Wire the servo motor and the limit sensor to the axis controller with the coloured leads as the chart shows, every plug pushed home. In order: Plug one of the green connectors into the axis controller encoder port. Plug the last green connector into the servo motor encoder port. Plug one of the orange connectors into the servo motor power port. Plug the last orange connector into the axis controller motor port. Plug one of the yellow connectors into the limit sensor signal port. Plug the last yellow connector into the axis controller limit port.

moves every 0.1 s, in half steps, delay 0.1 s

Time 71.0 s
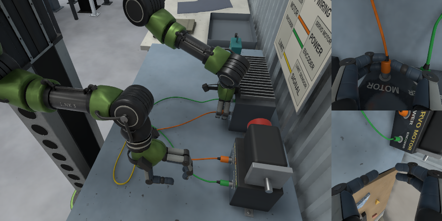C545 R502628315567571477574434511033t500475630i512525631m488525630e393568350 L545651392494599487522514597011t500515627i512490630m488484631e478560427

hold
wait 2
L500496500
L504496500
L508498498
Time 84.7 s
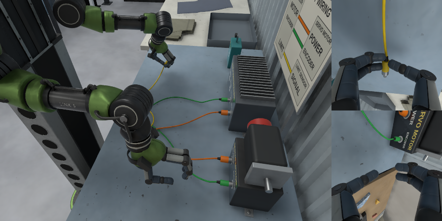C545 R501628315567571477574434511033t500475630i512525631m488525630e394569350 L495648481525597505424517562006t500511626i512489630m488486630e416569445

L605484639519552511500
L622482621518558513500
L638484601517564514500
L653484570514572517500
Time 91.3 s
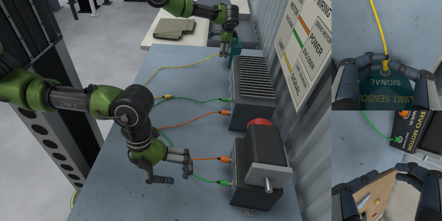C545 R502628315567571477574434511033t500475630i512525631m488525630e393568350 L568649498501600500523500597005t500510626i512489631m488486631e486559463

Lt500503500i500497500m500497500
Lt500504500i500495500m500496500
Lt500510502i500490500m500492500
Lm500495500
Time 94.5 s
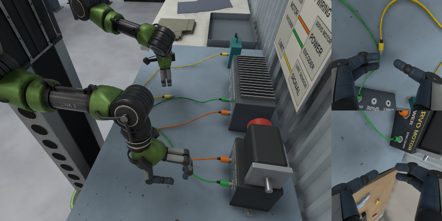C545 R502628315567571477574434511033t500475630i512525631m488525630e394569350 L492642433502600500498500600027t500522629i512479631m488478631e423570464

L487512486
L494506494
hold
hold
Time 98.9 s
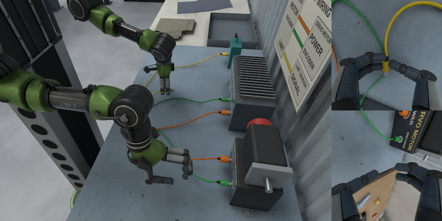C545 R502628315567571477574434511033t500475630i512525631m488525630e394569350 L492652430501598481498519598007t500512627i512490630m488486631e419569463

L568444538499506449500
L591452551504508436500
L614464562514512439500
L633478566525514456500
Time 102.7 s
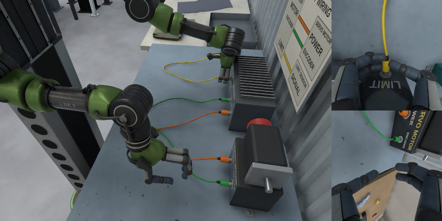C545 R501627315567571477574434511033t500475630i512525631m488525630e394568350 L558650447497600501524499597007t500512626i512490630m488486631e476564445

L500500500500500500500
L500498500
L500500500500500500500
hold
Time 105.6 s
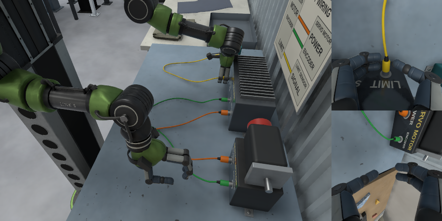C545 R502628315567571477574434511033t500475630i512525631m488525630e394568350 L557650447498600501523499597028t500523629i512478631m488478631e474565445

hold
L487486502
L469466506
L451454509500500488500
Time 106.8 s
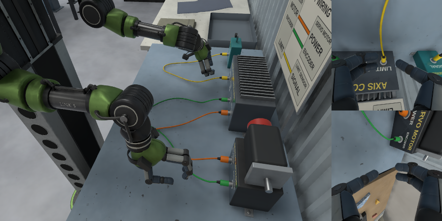C545 R502628315567571477574434511033t500475630i512525631m488525630e394568350 L544638450555584501518487597039t500529630i512473631m488472631e432572454

L468474500497502423500i500491508
L452468503498502442500t500503503i500497502m500497502
L426460509497500464500i500499501
L412458514498498487500
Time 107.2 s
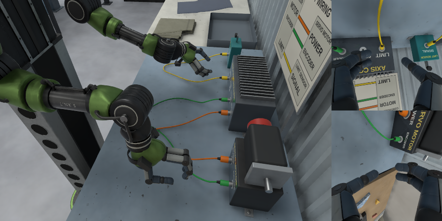C545 R502628315567571477574434511033t500475630i512525631m488525630e394569350 L539633450582557500512482598065t500541641i512460642m488459642e418569460

L412464517499496502500
L429470515500498509500
L445474513
L463478509
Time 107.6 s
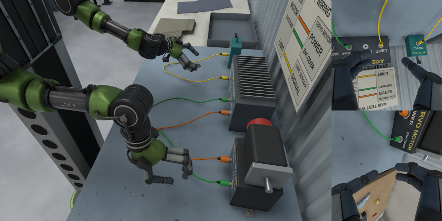C545 R501627315567571477574434511033t500475630i512525631m488525630e394569350 L525627453582557501511482598066t500542642i512459643m488459642e405564468

L476486505
hold
hold
hold
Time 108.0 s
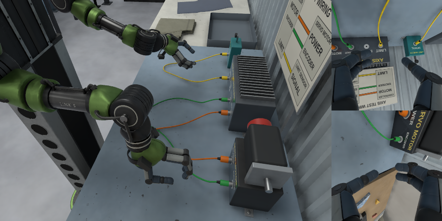C545 R501627315567571477574434511033t500475630i512525631m488525630e394569350 L522625454582558501511483598066t500542642i512459643m488459642e402563469

hold
hold
hold
hold
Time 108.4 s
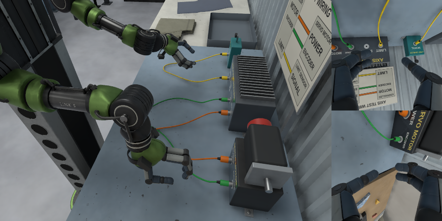C545 R501627315567571477574434511033t500475630i512525631m488525630e394569350 L522625454582558501511482598066t500542642i512459643m488459642e402562469

hold
hold
hold
hold
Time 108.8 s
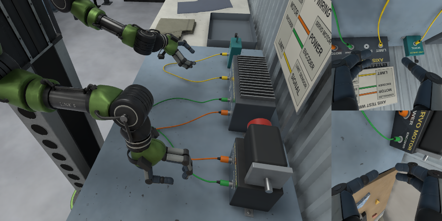C545 R501627315567571477574434511033t500475630i512525631m488525630e394569350 L522625454582558501511482598066t500542642i512459643m488459642e402562469

done
